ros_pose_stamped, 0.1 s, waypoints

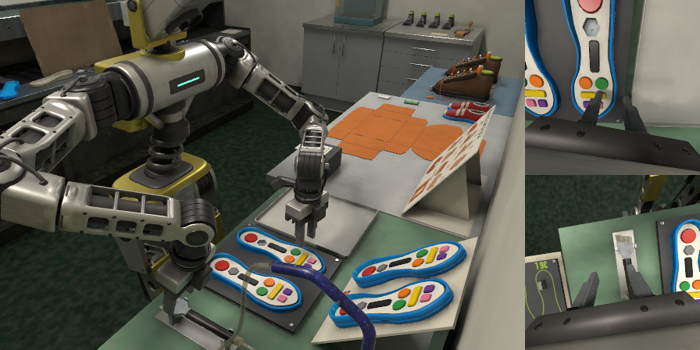R 326 -305 926, -29 -3 -96, -8 100 0, 50. L 414 50 866, 0 0 -100, 19 98 0, 35. Base. Camera 756 -665 1512, -47 72 -51, 84 55 -1
right_pose: {position: {x: 0.3259, y: -0.3054, z: 0.9261}, orientation: {x: 0.039, y: -0.988, z: 0.008, w: 0.149}}
right_gripper: {position: 0.0500}
left_pose: {position: {x: 0.4141, y: 0.0495, z: 0.8658}, orientation: {x: 0.095, y: 0.995, z: 0.000, w: 0.002}}
left_gripper: {position: 0.0346}
base: {forward: 0.0000, left: 0.0000, turn_left: 0.000}

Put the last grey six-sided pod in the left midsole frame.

right_pose: {position: {x: 0.3260, y: -0.3054, z: 0.9264}, orientation: {x: 0.040, y: -0.988, z: 0.009, w: 0.151}}
left_pose: {position: {x: 0.3648, y: 0.1316, z: 0.8661}, orientation: {x: 0.037, y: 0.999, z: 0.000, w: 0.002}}
base: {forward: 0.0000, left: -0.0001, turn_left: 0.000}
